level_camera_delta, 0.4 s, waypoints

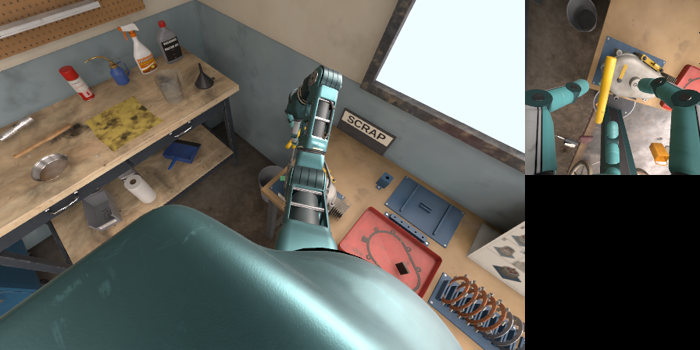R 135 571 528, 9 100 -1, 59 -6 -81, 78, tips 0 -44 152, 41 24 153, -44 25 153. Base. Camera 889, 0 86 52, 100 0 0

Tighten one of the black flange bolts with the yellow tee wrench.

R475501504497430508499t500497500i499500500m503499500 B500500500
